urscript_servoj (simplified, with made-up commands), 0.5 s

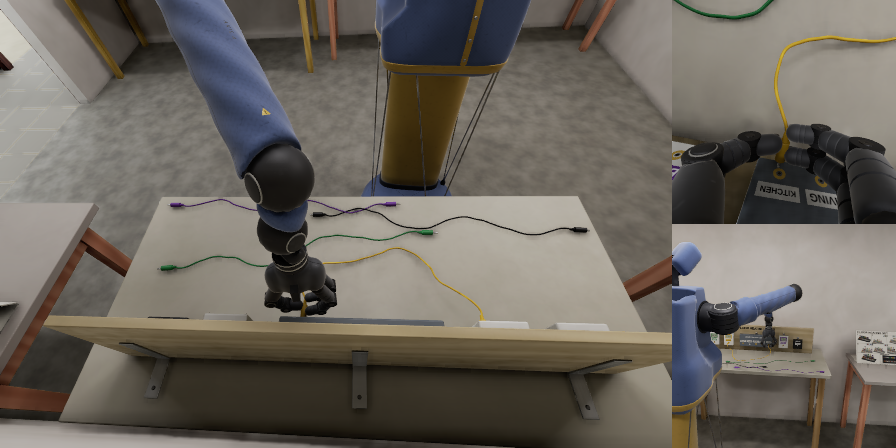R joints 105 34 -126 83 -60 11 36, 917 -303 920, 11 1 -99, -24 97 -2, 3, tips 0 -14 159, 15 12 159, -15 12 161. Torso joints 734. Camera 1126 -165 1570, -55 -13 -83, -14 99 -6
servoj([1.8370, 0.5947, -2.1931, 1.4557, -1.0424, 0.1833, 0.6234])
rq_move(250)
set_thumb([0.000, -0.014, 0.159])
set_index([0.015, 0.012, 0.159])
set_middle([-0.015, 0.012, 0.161])
set_torso([0.734])

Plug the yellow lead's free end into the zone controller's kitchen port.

servoj([1.8370, 0.5911, -2.1927, 1.4504, -1.0418, 0.1880, 0.6143])
rq_move(255)
set_thumb([0.000, 0.003, 0.148])
set_index([0.015, 0.000, 0.152])
set_middle([-0.015, -0.006, 0.151])
